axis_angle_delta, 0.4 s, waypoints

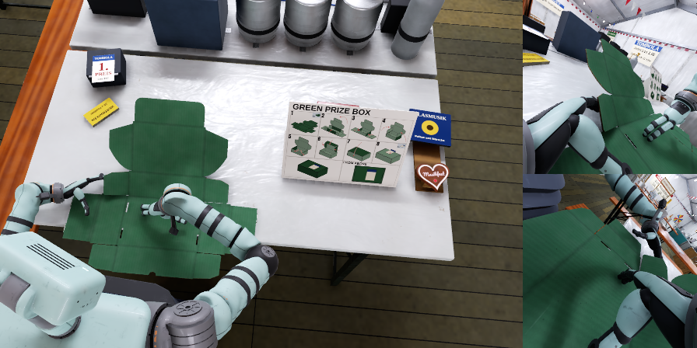R 402 -36 781, -1 -16 -99, 11 98 -16, 81, tips 13 -31 89, 18 110 90, 3 111 90. L 431 170 808, -30 -91 -28, -96 29 8, 81, tips 13 27 93, 18 -105 94, 4 -106 95. Base. Camera 19 -377 2111, 40 4 -91, 15 -99 2

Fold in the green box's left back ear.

right position: 0.0 -0.2 -1.0; rotation: -0.98 0.22 0.04 3.3; thumb: 0.0 0.0 0.1; index: 0.0 0.0 0.0; middle: 0.1 -0.7 0.6
left position: -2.0 -2.5 3.5; rotation: 0.08 -0.09 -0.99 10.0; thumb: 0.0 -1.0 0.7; index: 0.0 1.7 1.1; middle: 0.0 1.8 1.0
base: 0.0 0.0 0.0
